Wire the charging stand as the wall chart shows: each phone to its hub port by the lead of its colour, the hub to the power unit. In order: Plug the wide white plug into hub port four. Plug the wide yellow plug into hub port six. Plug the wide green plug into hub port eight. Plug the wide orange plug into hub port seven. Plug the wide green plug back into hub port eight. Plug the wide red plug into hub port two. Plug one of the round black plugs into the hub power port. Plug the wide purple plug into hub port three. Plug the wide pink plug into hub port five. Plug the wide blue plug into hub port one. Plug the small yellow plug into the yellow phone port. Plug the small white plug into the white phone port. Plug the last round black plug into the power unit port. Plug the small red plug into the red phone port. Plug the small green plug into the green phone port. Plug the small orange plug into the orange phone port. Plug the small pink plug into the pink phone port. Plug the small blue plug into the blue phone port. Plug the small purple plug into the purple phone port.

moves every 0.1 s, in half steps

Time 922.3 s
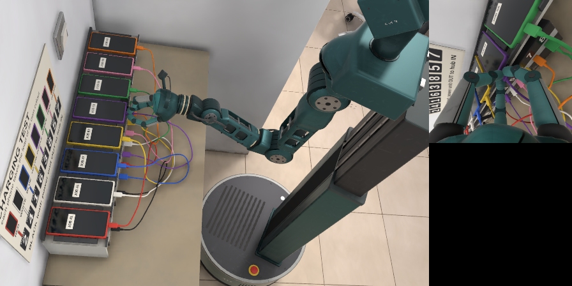C560 R478773420413549501549587491003t500498647i511507651m488507651e597782404

hold
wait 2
R494502501t500499500i488493493m513493493
Rt500493502i494497496m506496497
R496502500t500487504i502501500m499501500
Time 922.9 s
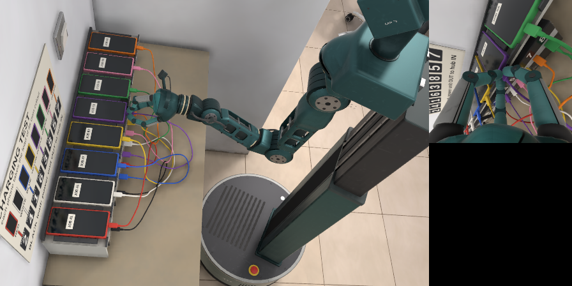C560 R478773420413549501549587491006t500494648i512507651m488507651e598782404

R497502501t500486505i504502501m496502501
Ri504502501m496502501
R500500500i503502501m496502501
R504496500m498501501
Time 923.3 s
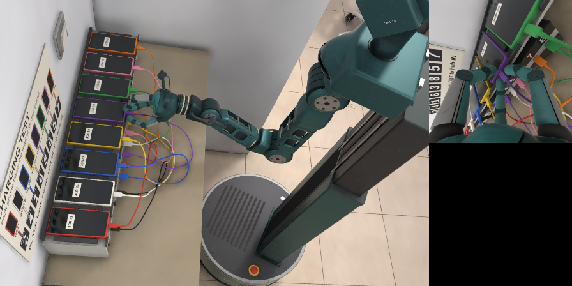C560 R478773420413549501549587491020t500482653i516509652m484509652e598782404

R508492498t500499500i501500500
R512488500m501500500
R514484500
R519480500
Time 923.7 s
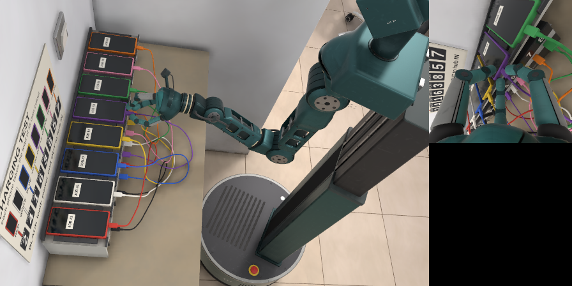C560 R480770420413549501549587491021t500482653i516509652m484509653e599782404

R522478500
R514486500
R506494499
hold
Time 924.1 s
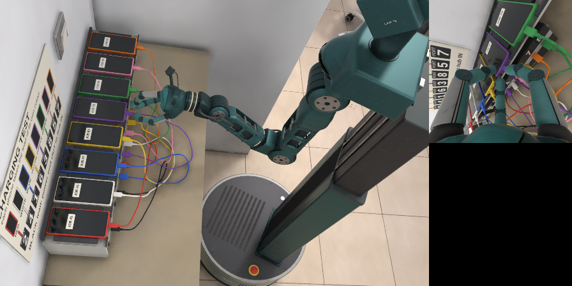C560 R483767419413549501549587491021t500482653i516509652m484509652e600782404

hold
hold
hold
R507492493502498501500t500502499i498499499m502499499
R514486483504496505500t500505498i494497497m506496497
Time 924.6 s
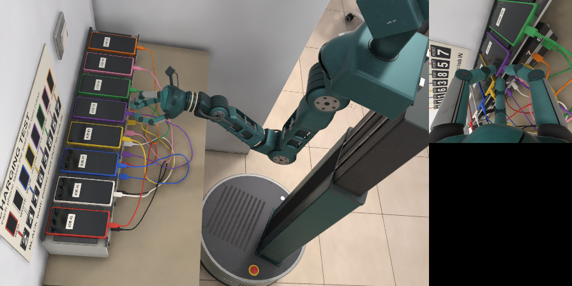C560 R483767419413549501549587492020t500482652i516509652m484509652e601782404

R510488478505494510500t500501500i499499500m501499500
R505494477507492514500t500503499i496498498m504497498
R500498478508492517500t500506498i493496497m507496497
R500498481505496518500t500498501i502501501m498501501
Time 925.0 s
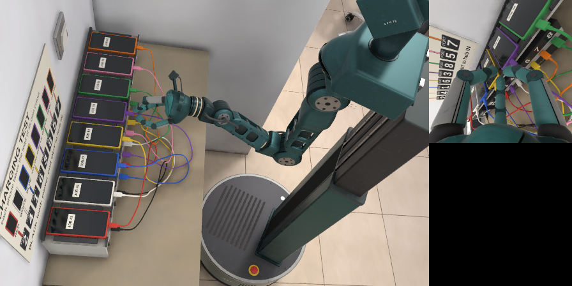C560 R485765414409540499540591499010t500486651i511507650m489506650e605782403

R500498481504500517500
R500498481501502513500t500495502
R500498481501504510500
R500498481499506509500
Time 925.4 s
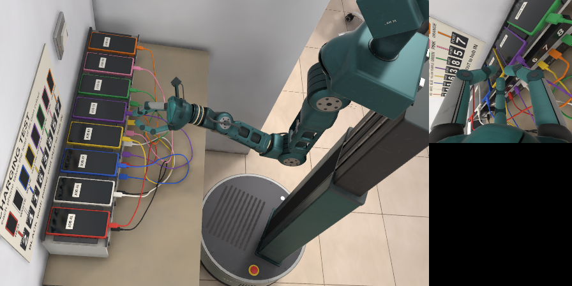C560 R485764410405531501531595500017t500483652i515509652m486508652e608782403

R500498481498506506500
R499498483498506503500
R499498483497506501500
R499498483495506497500e495500504
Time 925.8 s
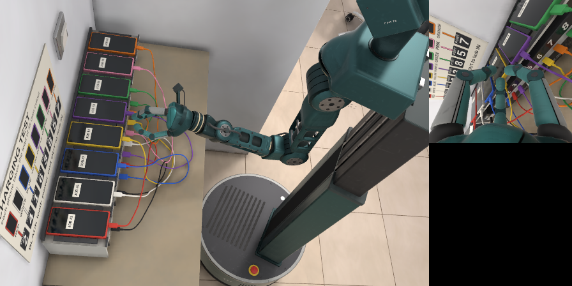C560 R485764407404529505529596497018t500483652i515509652m485508652e609781403

R499496483495506492500
R499500480498504489500
R496498476498502484500
R498506477499500483500
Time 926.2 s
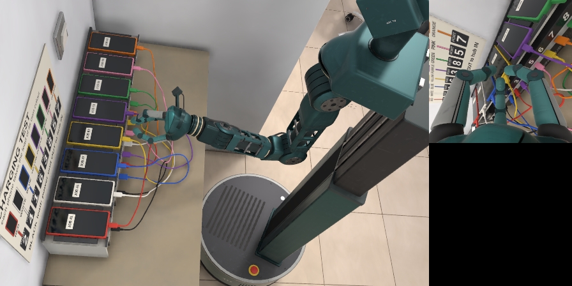C560 R484764403407535507534594493018t500483652i515509652m485508652e607782404

R499508480499500483500
R499506480500496481500
R497508482503492481500
R499510483505490482500
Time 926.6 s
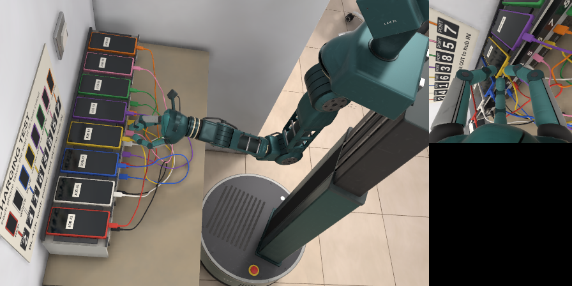C560 R484766399412547505547588495018t500483652i515509652m485508652e603782403

R497516486504492486500
R497522491502494489500
R496528495
R496526500
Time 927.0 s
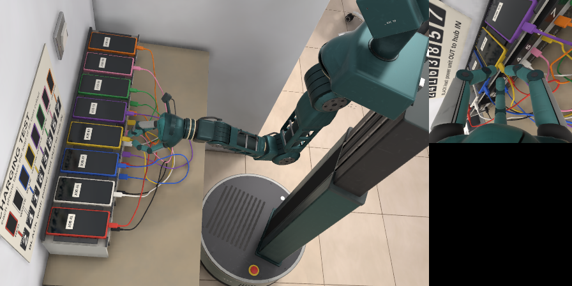C560 R484771397416554502554584499018t500483652i515509652m485508652e601782403

R497518501
hold
hold
hold
R499502502t500505500i497498500m504498500
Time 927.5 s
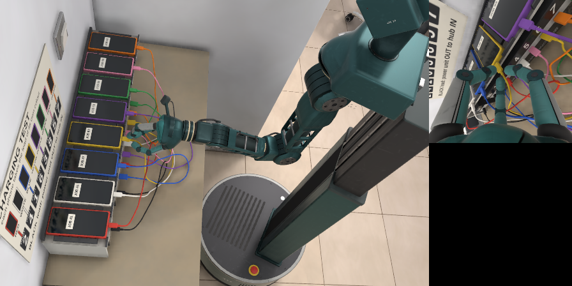C560 R483773397416554502554584499018t500483652i515509652m485508652e602782403

R500504504
Rt500505500
R499502502t500505500i496498500m504498500
R497500501t500505500m504498500
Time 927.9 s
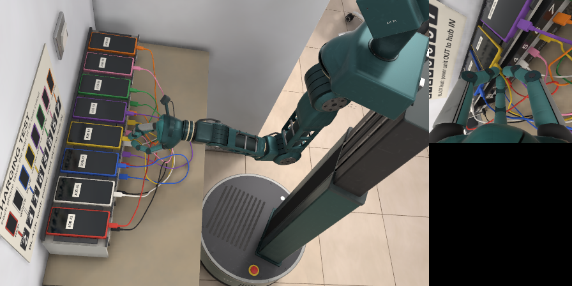C560 R483774397416554502554584498007t500490653i511507652m489506652e602782403

R494500501t500505500i496498500m504498500
R493500500t500505500i496498500m505497500
R490502501t500505500i500500501m501500500
R488502500t500506500i501500500
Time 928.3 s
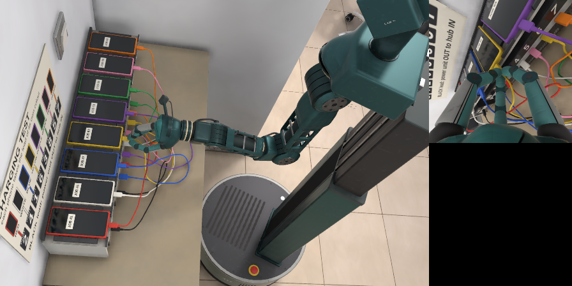C560 R482774397416554502554584498002t500495653i510506653m491505654e601782403

R490502501t500502499i497498499m504498498
R487500501t500505497i491495496m510494496
R487502501t500505496i490494495m511494495
R487502501502502501500
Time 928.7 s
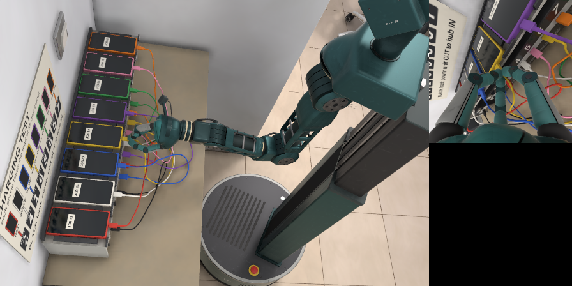C560 R482774397416554502554584498000t500498652i509505653m491505653e600782403

hold
Rt500503498
hold
Ri492495496
R492502502t500498500i495497497m506496496
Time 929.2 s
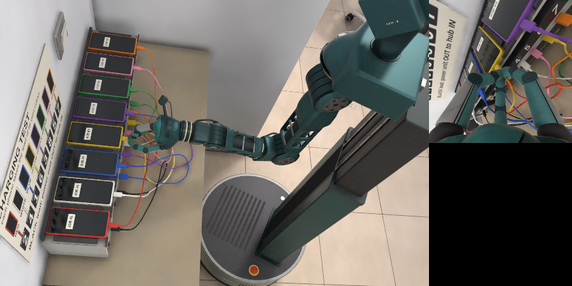C560 R482774397416554503554584499000t500498651i509505653m491505653e600782403

R496502502t500490501i501501498m499501498
R499502502t500485502i506503500m494503499
R503502502t500485502i506504500m494504500
R506500502t500492501i506504501m494504500
